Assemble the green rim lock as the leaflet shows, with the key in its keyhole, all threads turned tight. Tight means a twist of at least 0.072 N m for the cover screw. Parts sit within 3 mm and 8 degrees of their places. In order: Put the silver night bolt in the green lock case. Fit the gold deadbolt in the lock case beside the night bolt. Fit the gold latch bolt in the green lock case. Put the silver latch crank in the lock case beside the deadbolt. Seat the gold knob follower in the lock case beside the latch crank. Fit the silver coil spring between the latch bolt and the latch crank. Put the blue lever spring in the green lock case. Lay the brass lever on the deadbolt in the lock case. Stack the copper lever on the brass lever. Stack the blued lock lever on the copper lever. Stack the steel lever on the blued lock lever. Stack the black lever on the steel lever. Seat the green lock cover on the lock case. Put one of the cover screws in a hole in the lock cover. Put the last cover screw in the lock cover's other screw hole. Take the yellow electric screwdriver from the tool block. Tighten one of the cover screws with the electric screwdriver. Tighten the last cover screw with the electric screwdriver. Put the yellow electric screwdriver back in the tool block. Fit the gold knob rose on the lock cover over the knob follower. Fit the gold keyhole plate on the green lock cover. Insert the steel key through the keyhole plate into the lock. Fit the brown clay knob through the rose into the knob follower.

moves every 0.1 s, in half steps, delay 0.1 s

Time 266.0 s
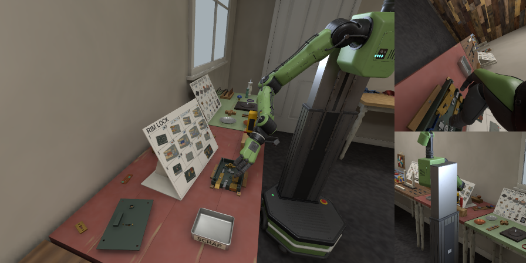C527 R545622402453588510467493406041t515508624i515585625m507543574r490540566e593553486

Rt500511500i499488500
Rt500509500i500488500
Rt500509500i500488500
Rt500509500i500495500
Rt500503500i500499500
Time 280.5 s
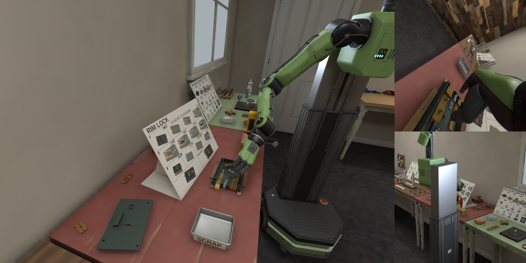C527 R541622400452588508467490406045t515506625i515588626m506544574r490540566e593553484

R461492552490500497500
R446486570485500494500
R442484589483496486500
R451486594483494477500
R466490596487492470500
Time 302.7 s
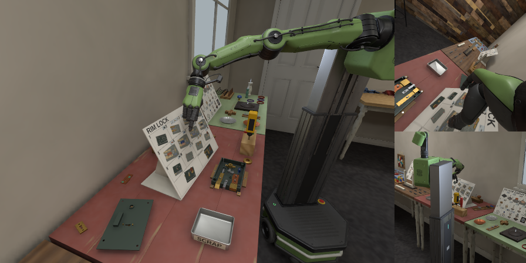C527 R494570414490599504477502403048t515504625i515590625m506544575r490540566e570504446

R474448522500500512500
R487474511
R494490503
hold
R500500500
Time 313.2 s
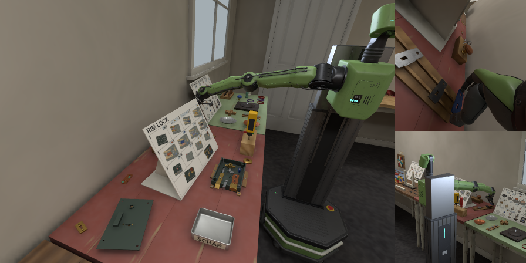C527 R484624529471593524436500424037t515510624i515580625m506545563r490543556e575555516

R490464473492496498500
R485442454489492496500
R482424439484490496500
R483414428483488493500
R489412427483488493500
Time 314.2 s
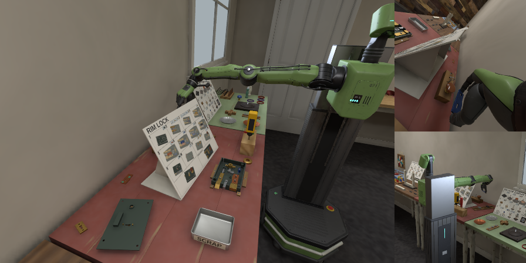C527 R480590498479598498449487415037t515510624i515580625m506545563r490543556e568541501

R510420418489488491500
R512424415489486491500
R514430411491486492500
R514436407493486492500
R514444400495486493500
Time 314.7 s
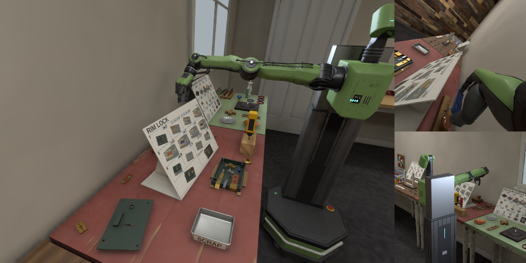C527 R483570476487598488458483411037t515510624i515580625m506545563r490543556e566531492

R512458394496486495500
R512472391497488498500
R508492389497490501500
R509512388498492503500
R512532391499492506500
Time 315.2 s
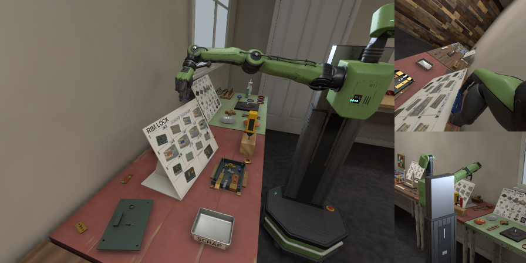C527 R486564446491598484468482407037t515510624i515580625m506545563r490543556e566523484

R513546397499494506500
R517562406499496509500e501490494
R523570412500498512500
R531576421499500513500
R541586429500502512500
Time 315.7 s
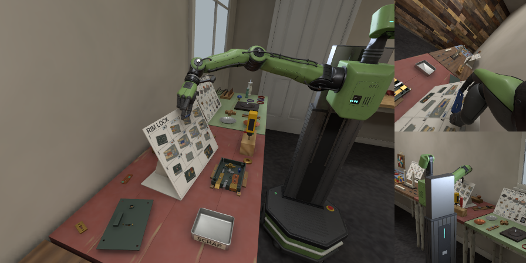C527 R490577424485598484472481406037t515510624i515580625m506545563r490543556e567520482

R547588437501502514500
R557588445503502515500
R567586455503502515500
R577582466503504515500
R586576475503504515500
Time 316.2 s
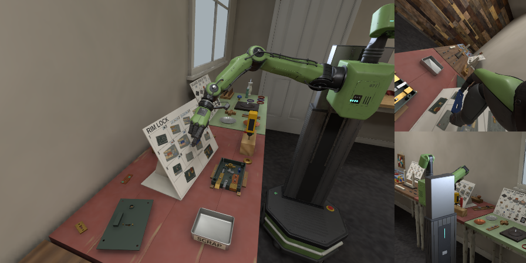C527 R504599409473595487473479406037t515510624i515580625m506545563r490543556e567522483

R592568484504504516500
R598560494504506516500
R604550504505506515500
R606540512507506516500t499509500i501491499
R602528519508506514500
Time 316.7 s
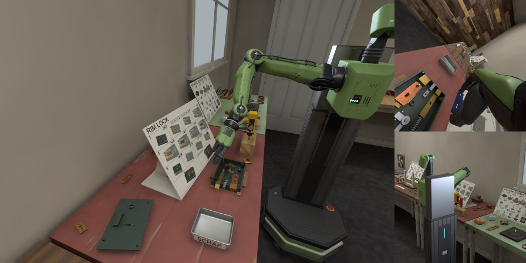C527 R528615408459591492471479407037t515510624i515580625m506545563r490543556e566526487

R587516522507506511500
R568508523505506507500
R538504515504502505500
R515502506
hold
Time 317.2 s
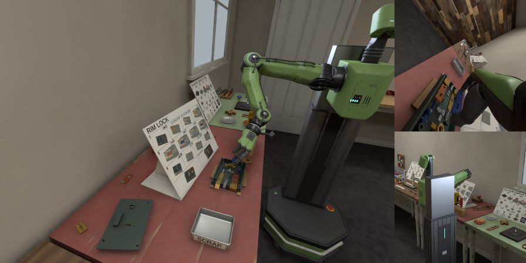C527 R545617413451587498469481407037t514510625i515579625m506545563r490543556e566528490

hold
hold
hold
R498500499500502500500
R497500501t502510499
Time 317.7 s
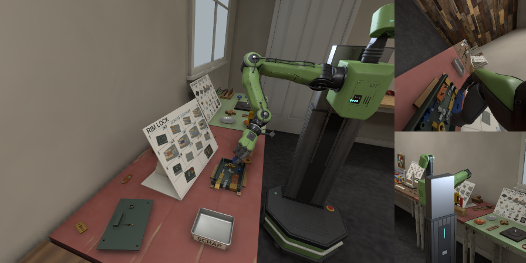C527 R545618413452588498469481407037t514510625i515579625m506545563r490543556e566528489

hold
R500498500
hold
hold
B504500500
Rt500509500 B517500500
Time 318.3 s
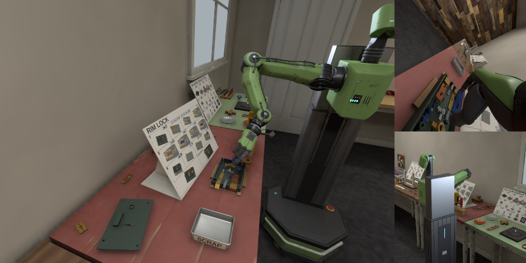C527 R545618413451587498469481407037t515510624i515579625m506545563r490543556e566528489

B532500500
B540500500
B537500501
B524500501
hold
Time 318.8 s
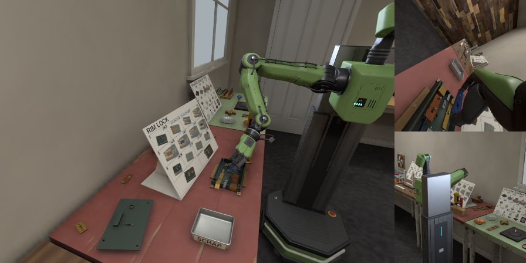C527 R539618397452588499469481407037t515510625i515579625m506545563r490543556e560528474

hold
hold
hold
hold
hold
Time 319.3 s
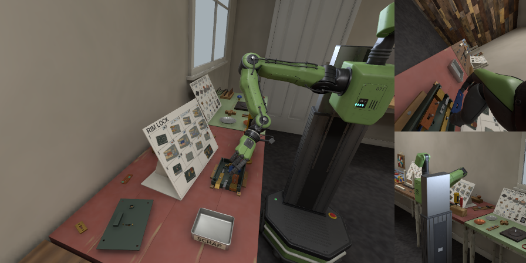C527 R539618397452587498469481407037t515510625i515579625m506545563r490543556e560528474

hold
R511508504504500500500
R521520507508500498500
R531532513511502497500
R535540520512504495500
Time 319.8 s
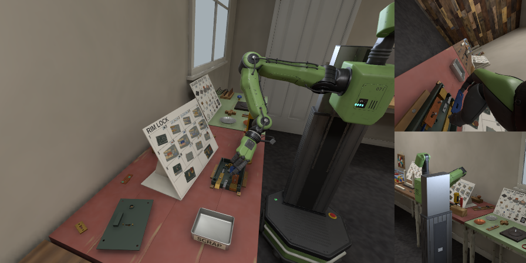C527 R541620399452588502469485406037t515510625i515579625m506545563r490543556e560525468

R524542514511504493500
R510538506508502493500
R500526500507500495500
R500516500
R500508500
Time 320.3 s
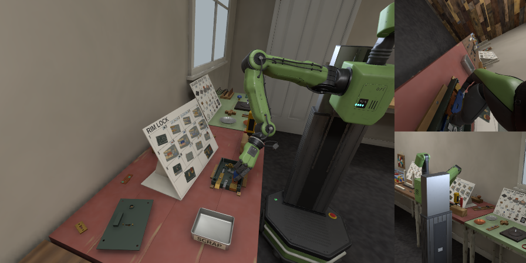C527 R545629401456589510466494406037t515510625i515579625m506545563r490543556e561523455

hold
hold
hold
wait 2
R500498500
R498500499
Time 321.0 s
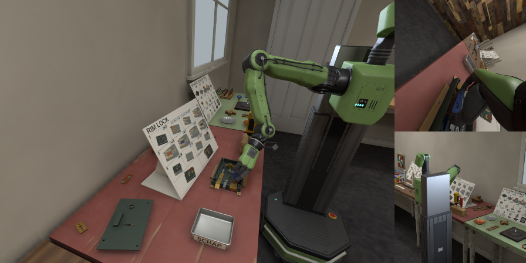C527 R545629401457590510466494406037t515510625i515579625m506545563r490543556e561523454

hold
R498504499
R497504498
R497504498500500500500
R498502499500500500500
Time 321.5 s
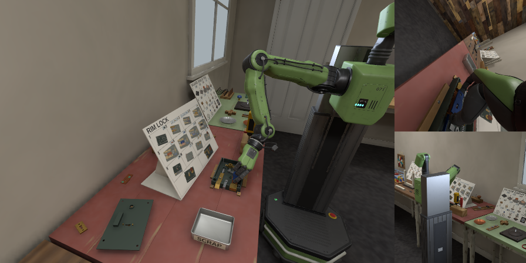C527 R545630401457590510466495406037t515510625i515579625m506545563r490543556e561523453

hold
hold
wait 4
R501500498
hold
hold
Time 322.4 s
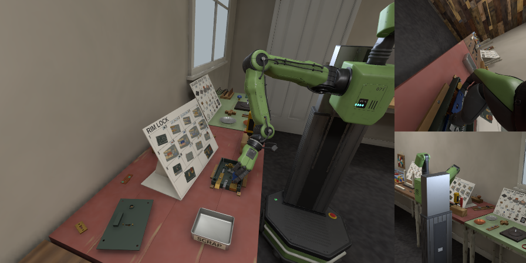C527 R545630401457590511466495406037t515510625i515579625m506545563r490543556e561523452

hold
Rt500505500i500496500
Rt500500499i500499500
Rt500499500i500502500
Rt500498500i500503500
Rt500497500i500505500
Rt500497500
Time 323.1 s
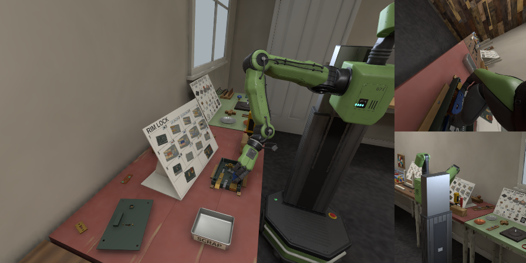C527 R545630401457590511466495406041t515506624i515580625m506545563r490543556e561523452

Rt500499500i500506500
Rt500501500i500504500m500499504r500498503
Rm500500506r500499505
R502494501m500500506r500499505
R502486501496500502500m500500506r500499506
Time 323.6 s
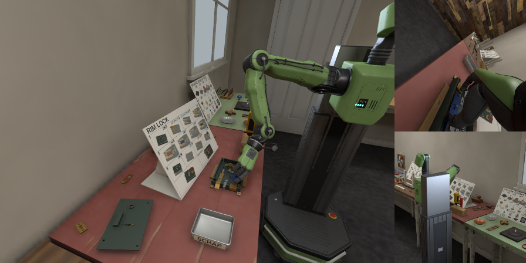C527 R545630401457590511466495406044t515506624i515586625m507544568r490542559e561523453

R502478501494500503500m500499505r500499505
R502472501493500505500r500499504
R502468501493500508500
R500472500494500506500m500500501
hold
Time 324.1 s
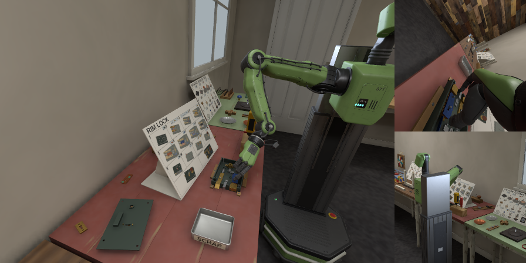C527 R545623401453588506466488407044t515506624i515587625m506544574r490541565e560524463

hold
hold
Rt500501500
hold
hold
R498500499t500497500i500503500
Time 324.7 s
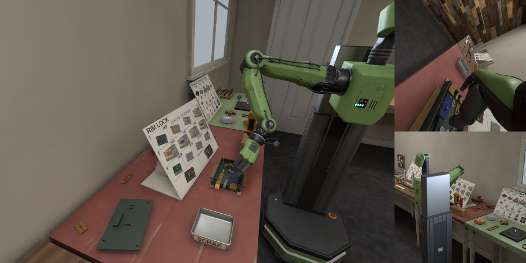C527 R545623401453588505467487407043t515507624i515587625m506544574r490541565e560525464

R494498499498500499500
R490498497
R486498497497502498500i500501500
R476498493496502495500
R465496489491502492500
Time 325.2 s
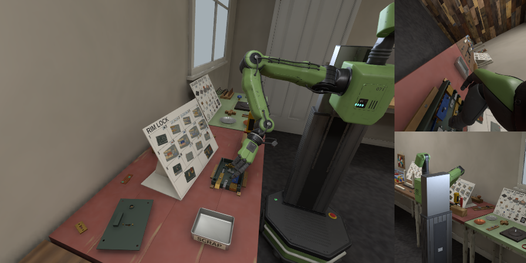C527 R541623399455589503465486407047t515504624i515590625m506544574r490541565e560525466

R441496487487504486500
R421496489483504481500
R412494493483502477500
R417492503484500475500
R424492512487498474500
